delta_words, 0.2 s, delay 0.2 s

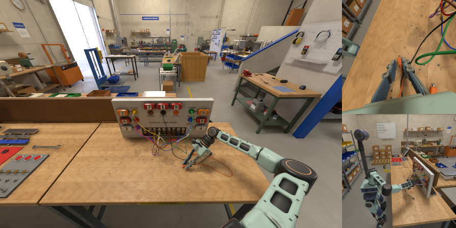R 103 701 440, -58 77 -26, -39 1 92, 21. Base. Head 0 34. Camera 728, 0 56 83, 100 0 0

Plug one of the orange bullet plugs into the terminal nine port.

R right 0 close 21 B500500500
